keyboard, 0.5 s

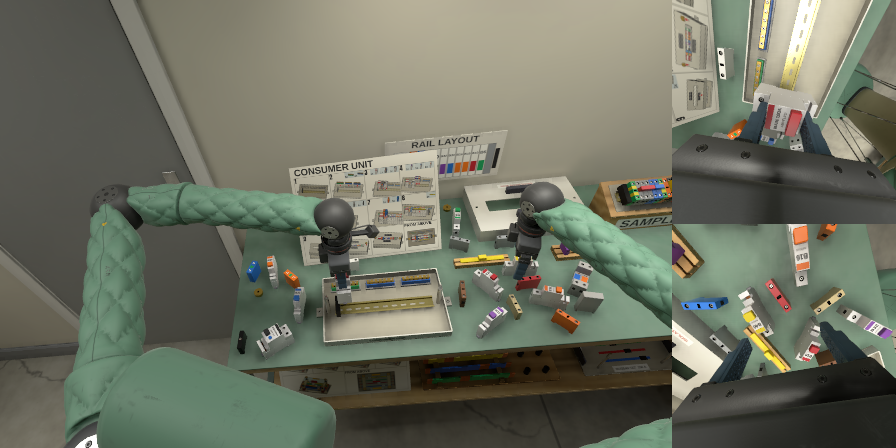R 390 879 646, -1 100 0, -32 0 -95, 96. L -66 834 595, -1 100 0, 6 0 -100, 44. Camera 992, -7 73 68, 100 10 0

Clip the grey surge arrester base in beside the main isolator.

R> d130 s10 e11 L> d8 f46 s6 e1 x10
